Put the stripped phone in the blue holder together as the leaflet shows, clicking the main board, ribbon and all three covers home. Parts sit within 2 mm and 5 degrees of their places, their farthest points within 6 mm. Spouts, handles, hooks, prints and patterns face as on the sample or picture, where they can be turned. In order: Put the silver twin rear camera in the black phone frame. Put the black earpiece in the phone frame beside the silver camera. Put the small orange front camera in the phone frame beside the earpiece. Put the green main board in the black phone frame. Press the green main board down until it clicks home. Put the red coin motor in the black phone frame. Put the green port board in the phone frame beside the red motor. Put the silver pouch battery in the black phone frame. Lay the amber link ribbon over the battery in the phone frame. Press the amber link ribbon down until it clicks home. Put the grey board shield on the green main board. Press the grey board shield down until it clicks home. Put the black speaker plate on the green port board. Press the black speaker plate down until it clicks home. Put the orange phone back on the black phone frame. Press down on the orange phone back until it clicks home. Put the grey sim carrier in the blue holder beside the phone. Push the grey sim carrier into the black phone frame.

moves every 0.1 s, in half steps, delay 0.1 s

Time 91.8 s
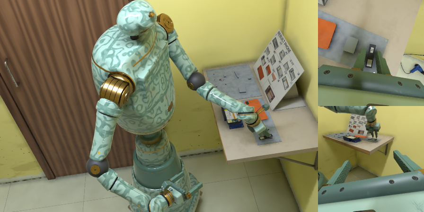C542 R490843501577507564563476427110e396796493 L586856568552584514526500403026e505795610

L499506498498500501500
hold
hold
hold
L499510503
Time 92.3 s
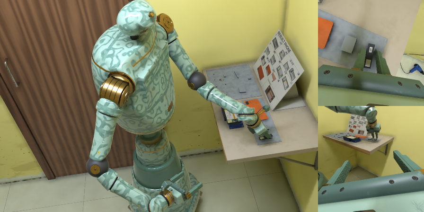C542 R490843501577507564563476427110e396796493 L586857568552585513526499403026e506794609

L499518503500500500497
L499514503
L501506502
L498504501500500500497
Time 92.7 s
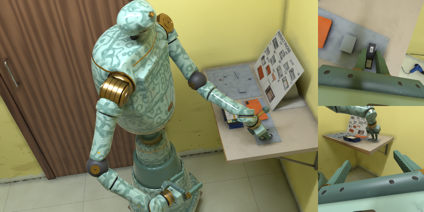C542 R490843501577507564563476427110e396796493 L586859568552585513526499403023e506793609

hold
L500500500500500500497
hold
hold
